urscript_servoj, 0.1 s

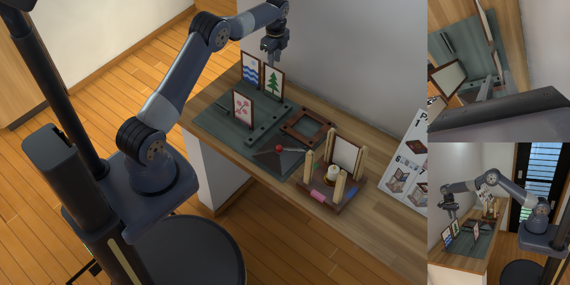R joints -6 67 37 1 79 -88, 694 78 196, -4 0 -100, 100 6 -4, 26. Torso joints 542. Base. Camera -236 -778 1298, 36 52 -78, 73 -67 -11
servoj([-0.1092, 1.1701, 0.6376, 0.0151, 1.3732, -1.5290])
rq_move(195)
set_torso([0.542])
set_base([0.000, 0.000, 0.0000])

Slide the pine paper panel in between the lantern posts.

servoj([-0.1050, 1.1866, 0.6495, 0.0200, 1.3509, -1.5346])
